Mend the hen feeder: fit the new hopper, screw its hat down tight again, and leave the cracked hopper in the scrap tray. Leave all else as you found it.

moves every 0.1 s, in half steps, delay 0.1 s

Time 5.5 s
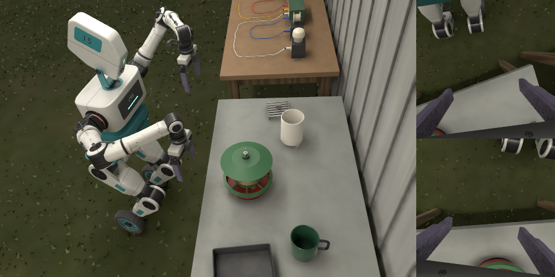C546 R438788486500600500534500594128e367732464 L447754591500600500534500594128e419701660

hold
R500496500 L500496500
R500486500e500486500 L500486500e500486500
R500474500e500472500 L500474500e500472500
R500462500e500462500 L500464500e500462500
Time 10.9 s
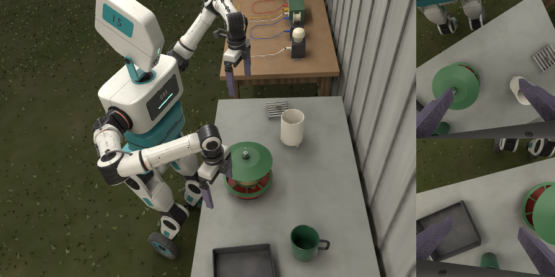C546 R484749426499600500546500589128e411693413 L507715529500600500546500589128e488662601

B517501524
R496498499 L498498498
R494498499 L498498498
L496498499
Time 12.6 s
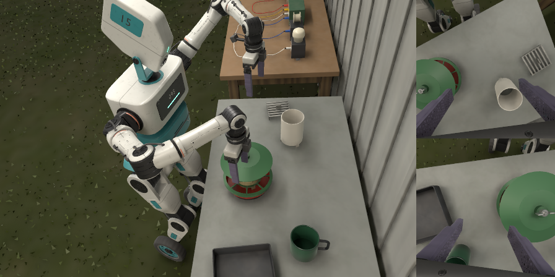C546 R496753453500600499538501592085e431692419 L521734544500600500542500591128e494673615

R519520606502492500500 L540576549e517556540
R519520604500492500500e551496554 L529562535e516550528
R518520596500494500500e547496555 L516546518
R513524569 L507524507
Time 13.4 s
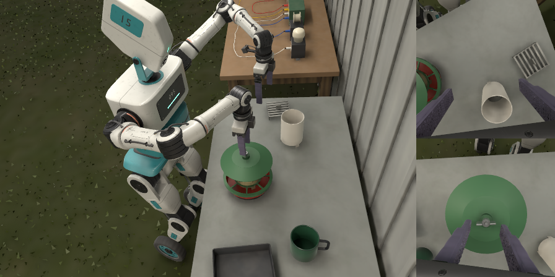C546 R502762484500600500532500595056e446693434 L529752554500600500542500591128e497683622

hold
R500518500
R500534500
R500540500
R500536500
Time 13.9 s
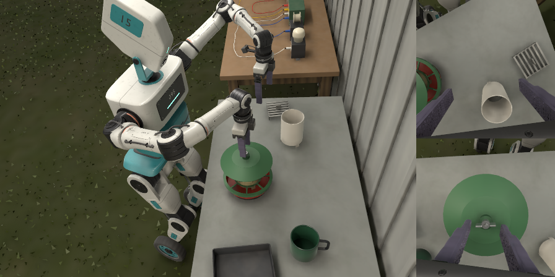C546 R502767484500600500532500595056e447696433 L529751554500600500542500591128e497683622

R500522500
hold
hold
R500500500500500500496
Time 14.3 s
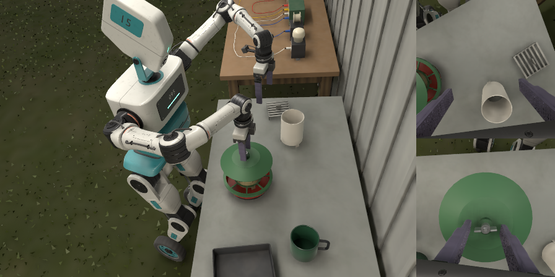C546 R502771484500600500532500595056e447697433 L529751554500600500542500591128e497683622

hold
hold
hold
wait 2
R500500500500498500478
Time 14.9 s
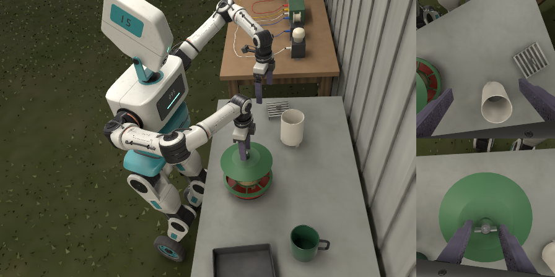C546 R502771484500600500532500595052e447698433 L529751554500600500542500591128e497683622

hold
hold
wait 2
R500500500500492500500
R500500500500482500500
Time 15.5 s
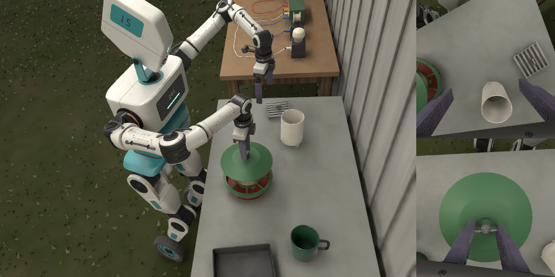C546 R502771484500600500530500595040e447698433 L529751554500600500542500591128e497683622

R500500500500470500500
R500500500500460500500
R500500500500450500500
R500500500500442500500
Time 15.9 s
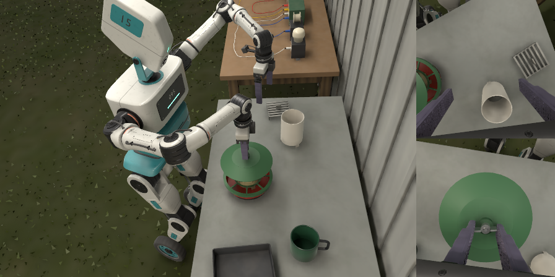C546 R502771484500600500502500600040e447699433 L529751554500600500542500591128e497683622

R500500500500432500500e500502498
R500500500500428500500
R500500500500442500500
R500500500500460500500
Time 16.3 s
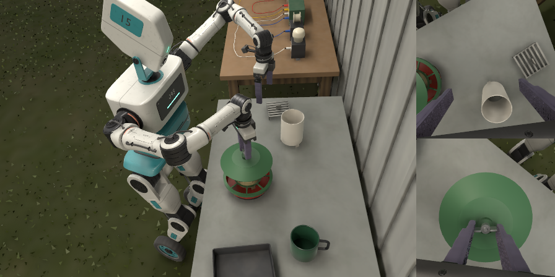C546 R502771484500600500456500590040e447700432 L529751554500600500542500591128e497683622

R500500500500478500500
hold
hold
R500500500500502500516
hold
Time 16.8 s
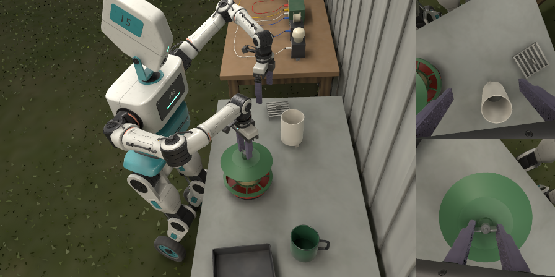C546 R502771484500600500447500585040e447701432 L529751554500600500542500591128e497683622

hold
hold
R502498502
R515488508
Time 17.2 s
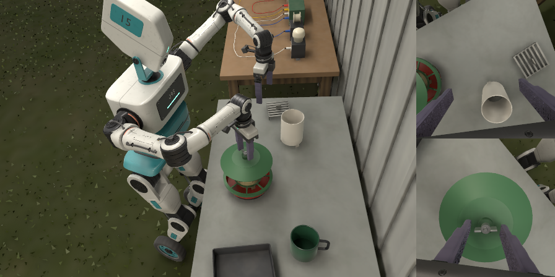C546 R502771484500600500448500585056e447700432 L529751554500600500542500591128e497683622

R526478511
R526484497
R515494478
R488500471500510498500
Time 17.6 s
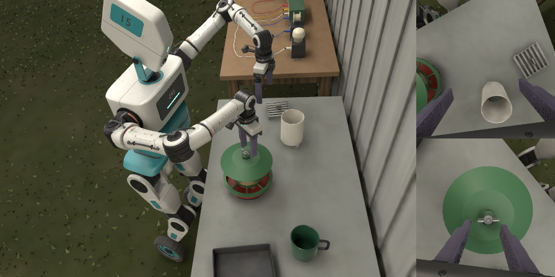C546 R506768484500600500448500585056e449700435 L529752554500600500542500591128e497683622

R465500474500522498500
R456500473500528500500
R464500466500528502500
R479500464500528502500
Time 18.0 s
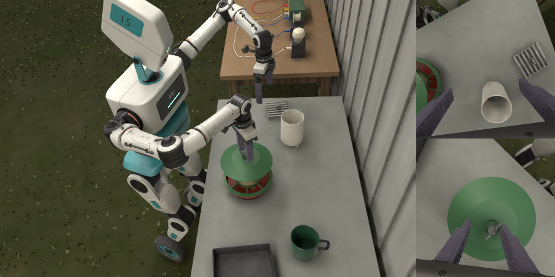C546 R499768477501600500465500594057e442699427 L529751554500600500542500591128e497683622

R494500467500528502500
R508500471498526502500
R523500477498526500500e503494506
R533500490500528500500e512496515
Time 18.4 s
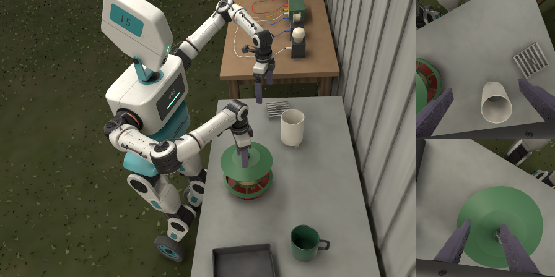C546 R500768471500600500484500599057e441699425 L529751554500600500542500591128e497683622

R536500501500528500500e519498522
R534500512500528498500e521496526
R525500521500528498500 L500500500
R509498527500528500500
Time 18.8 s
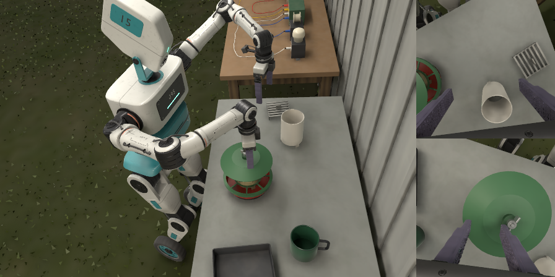C546 R506768472500600500503500600056e445698430 L529752554500600500542500591128e497683622

R494498533500526500500
R478500535500526498500
R466500533500528498500
R455500524502528500500
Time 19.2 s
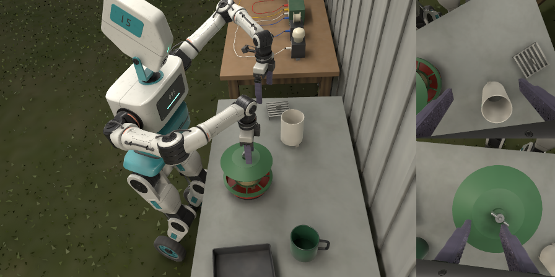C546 R504768479501600499524501597056e445696431 L529751554500600500542500591128e497683622

R447500515502526502500
R452498502502526502500
R461500491500526502500
R473500479500528502500
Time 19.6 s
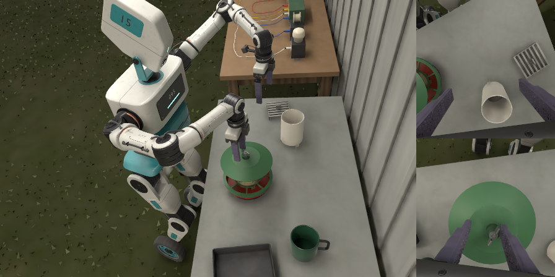C546 R493768480501600500546500589057e441694427 L529751554500600500542500591128e497683622

R484500472500528502500
R500500466500526500500
R514500466500526500500
R527500474500528500500
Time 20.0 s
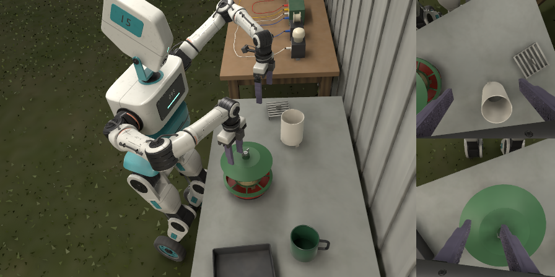C546 R492768475501600501561499579057e437694423 L529751554500600500542500591128e497683622

R534500482498528500500e512494513
R532500498498528500500e519492522
R528498515500528500500e519492524
R519500526500528500500e519494524
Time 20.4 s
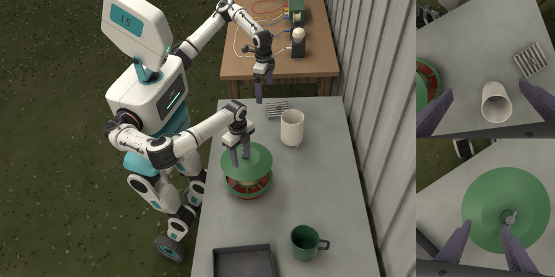C546 R498768473499600500576500565056e440693427 L529751554500600500542500591128e497683622

R511500537500528498500
R496500547500526498500
R484500548500526498500
R473500546502526500500
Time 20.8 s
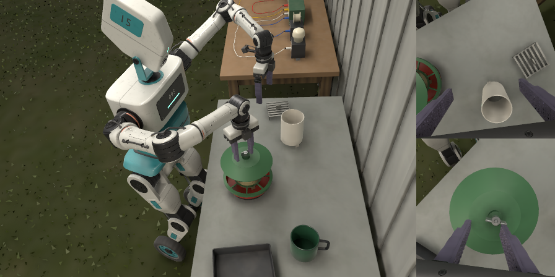C546 R499768481500600499588500547056e444691432 L529751554500600500542500591128e497683622

R467498538502526500500
R465498523502528500500
R467500506500528500500
R470500490500526502500
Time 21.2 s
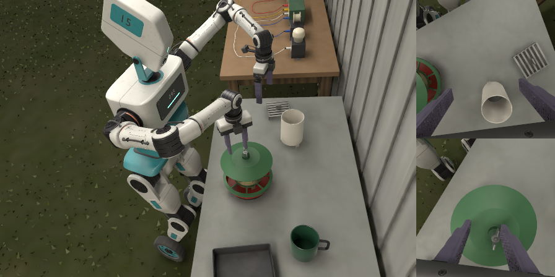C546 R492767488501600500596499528057e442689432 L529751554500600500542500591128e497683622

R477500477500526502500
R490500467500528502500
R501500464500528500500
R512500464500528500500
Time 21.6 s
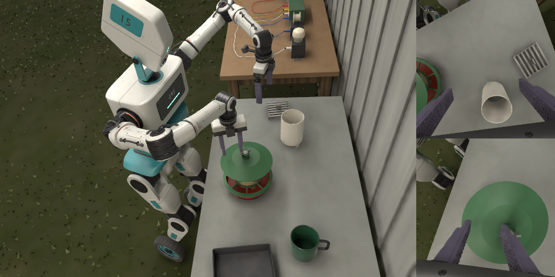C546 R489767482500600500600500505056e438688427 L529751554500600500542500591128e497683622

R521500473500528500500
R529500490500528500500
R533500506500526500500
R533500522500528500500e524490533
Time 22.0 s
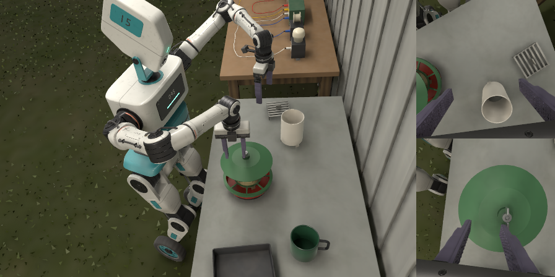C546 R493767479500600500599500487056e440689429 L529751554500600500542500591128e497683622

R531500534500528500500
R522500546498526498500
R515500553500526498500
R502498550502526498500
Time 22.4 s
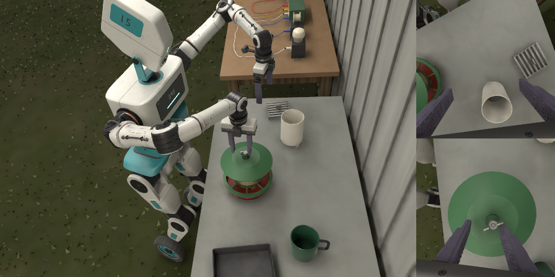C546 R498767487500600500594500466056e446687437 L529751554500600500542500591128e497683622

R491498539500526498500
R479500527500526500500
R472500516502528500500
R468500500502528500500
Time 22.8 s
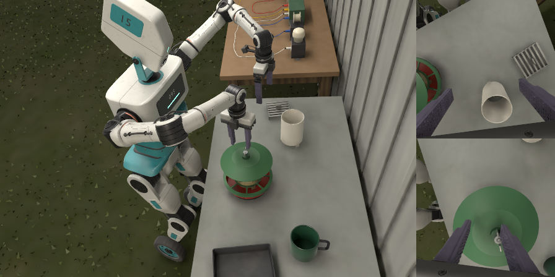C546 R497767494500600500585499447057e446684440 L529751554500600500542500591128e497683622

R468500484500526502500
R474500473500526502500
R482500468500528502500
R498500468500528500500
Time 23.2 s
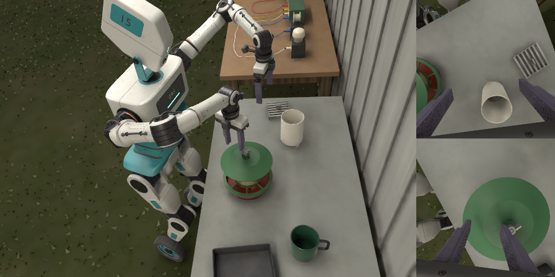C546 R491767491500600500573500431056e441682435 L529751554500600500542500591128e497683622

R513500472500528500500
R528500480500528502500
R536500485498526500500
R532500484498516500500
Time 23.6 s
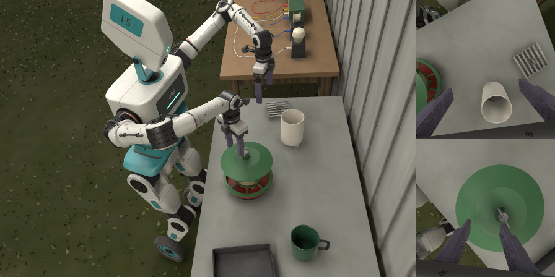C546 R494767486500600501557501418056e442683435 L529751554500600500542500591128e497683622

R526502481
R525510489
R527518503e516508516
R517516508
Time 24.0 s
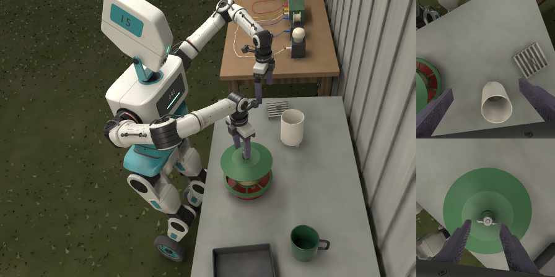C546 R500768483500600500553500415056e444685437 L529751554500600500542500591128e497683622

R507506505
hold
hold
R500500500500498500495
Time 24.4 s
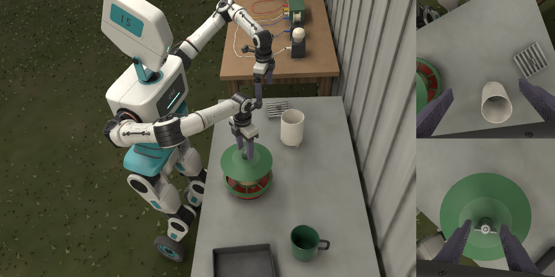C546 R502770484500600500553500415056e445685438 L529751554500600500542500591128e497683622

R500500500500496500473
hold
hold
hold
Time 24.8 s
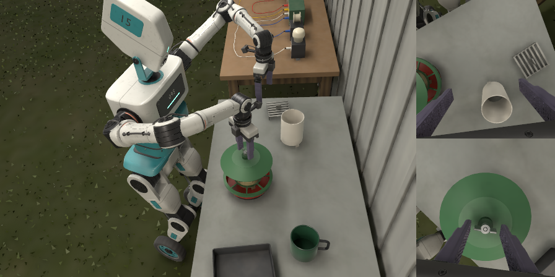C546 R502770484500600500554500416049e445685438 L529751554500600500542500591128e497683622

hold
hold
R500500500500496500500
R500500500500472500500
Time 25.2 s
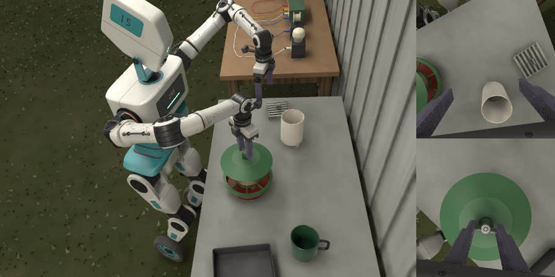C546 R502770484500600500555500417041e445685438 L529751554500600500542500591128e497683622

R500500500500446500500
R500500500500422500500
R500500500500406500500
R500500500500400500500e501516492
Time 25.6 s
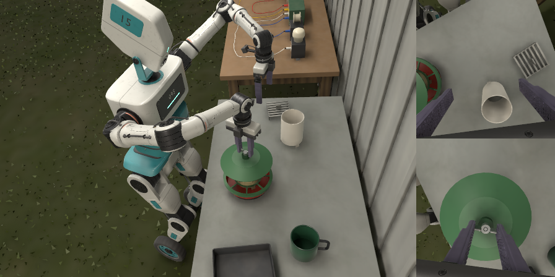C546 R502770484500600500591500458041e446689436 L529751554500600500542500591128e497683622

R500500500500400500500
R500500500500400500500
R500500500500400500500
R500500500500400500500e501512494
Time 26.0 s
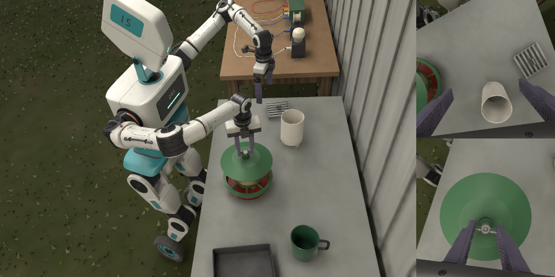C546 R502770484500600500595500532041e446693434 L529751554500600500542500591128e497683622

R500500500500400500500
R500500500500400500500
R500500500500400500500
R500500500500398500500
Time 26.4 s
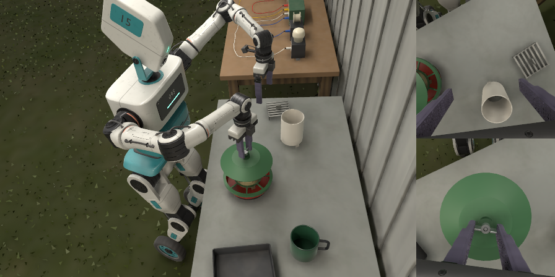C546 R502770484500600500538500592041e447696433 L529751554500600500542500591128e497683622

R500500500500398500500e502510498
R500498500500400500500
R500496500500404500500
R500498500500424500500
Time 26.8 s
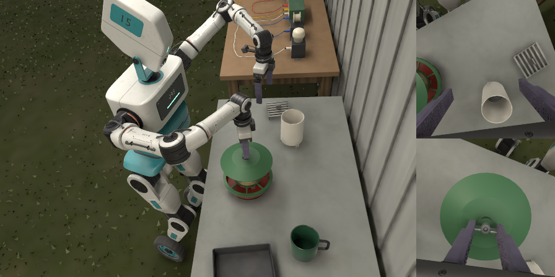C546 R502769484500600500474500597041e447699432 L529751554500600500542500591128e497683622

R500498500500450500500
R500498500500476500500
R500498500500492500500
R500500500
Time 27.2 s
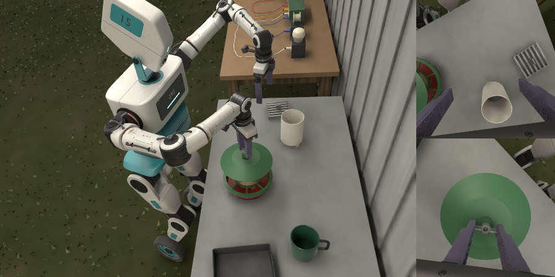C546 R502769484500600500452500588041e447700432 L529751554500600500542500591128e497683622

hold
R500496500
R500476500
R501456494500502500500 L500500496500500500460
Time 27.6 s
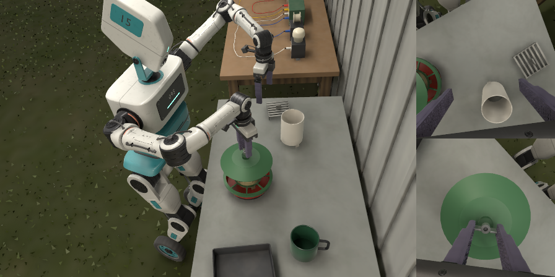C546 R502767484500600500452500588041e447699432 L529751554500600500542500591128e497683622

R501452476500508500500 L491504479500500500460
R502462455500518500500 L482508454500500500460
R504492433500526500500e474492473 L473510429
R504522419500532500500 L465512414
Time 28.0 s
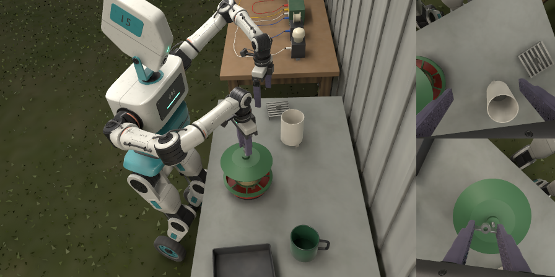C546 R502761472500600500466500594041e443696429 L525753542500600501542500591128e500681615

R505538413500534500500 L462514406e517480423
R505542411500536500500 L462514406e514482418
R505544411498536500500 L462514406498500500460e510486416
R505544415500534500500 L464514406498500500464e507492414
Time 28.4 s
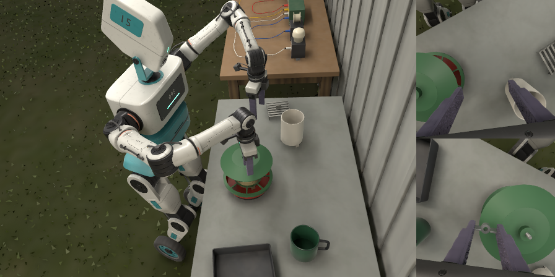C546 R503769455500600500489500599041e437700421 L517756524500600501542499591068e503677597

R504552421500534500500 L464512404e503496411
R505562431500534500500 L462514406e499500409
R505574441498534500500 L462514406e495504410
R503580447498536498500 L464514406e491508410
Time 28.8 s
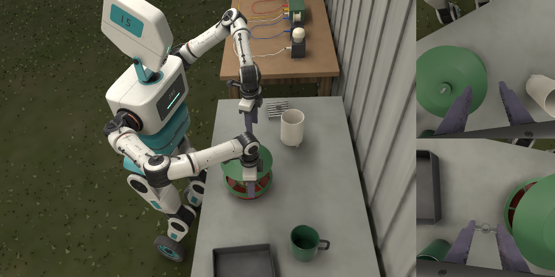C546 R504782440499600501515500599041e434707417 L509759503500600501542499591052e503676576

R502584449498536498500 L464514408e487512413
R504584451500534498500 L465514416e484514419
R503588457500530500500 L476520440
R502590468500524500500 L488524467
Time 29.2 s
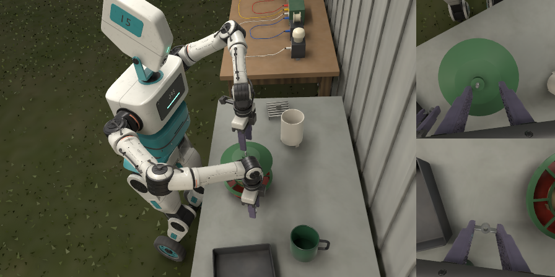C546 R505801429500600500540500592041e433716416 L502763486500600501542499591052e500680559

R502586484500514498500 L496518486
R503576494
R502556500
R500536500
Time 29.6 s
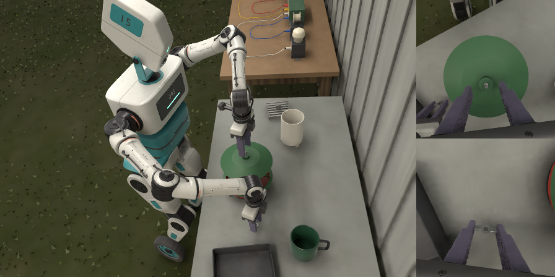C546 R505818427500600500546499589041e435725417 L502765484500600500542500591052e500681557

R500524500
R500520500
hold
hold
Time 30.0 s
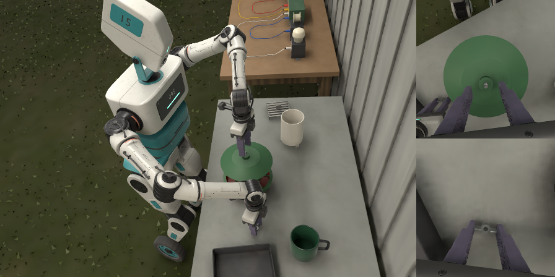C546 R505822427500600500546500589041e435727418 L502765484500600500542500591052e500681557

R500502500 L500514500
L500526500
L500534502
L500534500
